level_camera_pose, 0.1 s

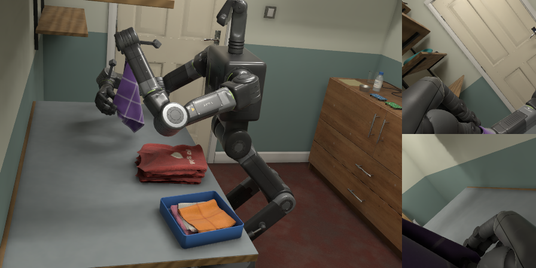R -260 623 1596, 73 33 -60, -63 0 -78, 0, tips 16 45 121, 22 56 125, 4 56 123, -13 53 122, -27 54 109. L -222 403 1619, -9 80 60, 12 61 -79, 0, tips 16 -42 126, 21 -52 126, 4 -48 125, -13 -47 122, -27 -49 109. Base. Camera 784, 5 40 92, 99 -13 0
R435656649573533440437500422000t500500500i500500500m500500500r500500500l500500500 L445601655491580560512561421000t500500500i500500500m500500500r500500500l500500500 B500500500

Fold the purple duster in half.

R434655651571534439435499424000t502510496i498491497m500498499 L444601655491580559513560421000t502472489i498517494m501506497
